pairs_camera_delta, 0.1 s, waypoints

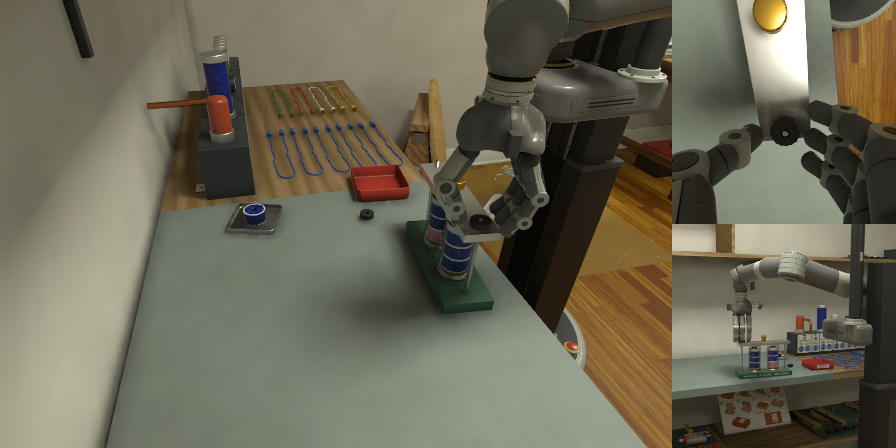R 223 -18 652, 1 83 56, 100 2 -4, 41, tips 0 -33 176, 30 31 178, 0 31 178, -30 31 178. Base. Camera 548, -1 -83 -56

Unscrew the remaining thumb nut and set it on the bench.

position x=+0 y=+3 z=+2 rotation rx=-0.1 ry=-0.5 rz=-0.4 grip=+1 thumb thumb_x=+0 thumb_y=+0 thumb_z=+0 index index_x=+0 index_y=+0 index_z=+0 middle middle_x=+0 middle_y=+1 middle_z=+0 ring ring_x=+0 ring_y=+0 ring_z=+0 | base forward=+0 left=+0 turn_left=+0.0
